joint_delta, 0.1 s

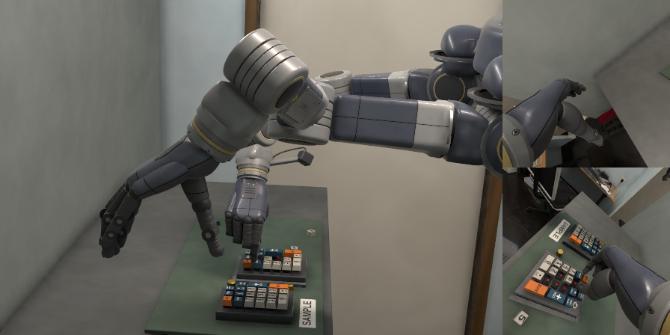R joints 30 79 -97 83 105 -53 -44, 470 -5 62, 0 0 -100, 1 100 0, 10, tips 15 29 124, 16 63 126, 6 44 72, -9 40 64, -22 40 58. L joints 5 96 71 75 -54 -101 -70, 523 482 287, 0 0 -100, -100 0 0, 96, tips 15 12 123, 21 -106 124, 4 -106 125, -13 -107 122, -28 -104 102. Torso joints 586. Base. Camera 344 1189 607, 11 -95 -30, -99 -12 2

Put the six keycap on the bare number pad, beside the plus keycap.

R540516497502483527569501t500499500i499502500m500500502r500500501l500500501 B500500500
